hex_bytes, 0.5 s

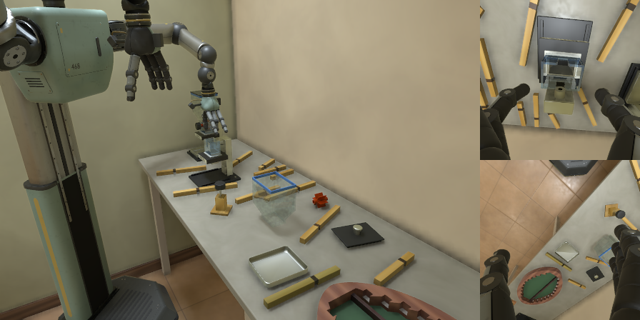R -241 139 850, 0 100 0, 28 0 96, 126, tips 0 -75 145, 23 74 147, 0 74 147, -23 74 147. L -143 416 1405, 1 100 -2, -49 2 87, 83, tips 0 55 145, 23 -103 129, 0 -46 147, -23 -103 129. Base. Camera 1441, -1 38 93, 100 4 0

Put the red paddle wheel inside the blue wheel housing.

8008008008008008000008008008008008008008008008008008008007FA80079B80080080090580076C80180080080080087E7FF800800800800800800
